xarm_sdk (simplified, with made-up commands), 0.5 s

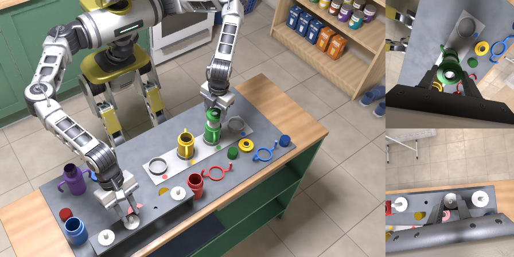R 670 -333 165, 44 7 -89, 13 -99 -1, 31. L 507 105 168, 0 0 -100, 97 26 0, 57. Base. Camera 1141 -494 1185, -48 38 -79, 58 81 4
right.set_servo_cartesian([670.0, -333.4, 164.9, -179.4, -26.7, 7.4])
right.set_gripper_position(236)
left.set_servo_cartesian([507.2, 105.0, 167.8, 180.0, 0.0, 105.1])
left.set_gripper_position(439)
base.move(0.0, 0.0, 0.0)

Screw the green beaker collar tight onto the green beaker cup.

right.set_servo_cartesian([669.7, -332.4, 162.9, -179.6, -26.7, 7.7])
left.set_servo_cartesian([507.1, 104.9, 161.8, 180.0, 0.0, 105.0])
left.set_gripper_position(361)
base.move(-0.1, 0.0, 0.0)
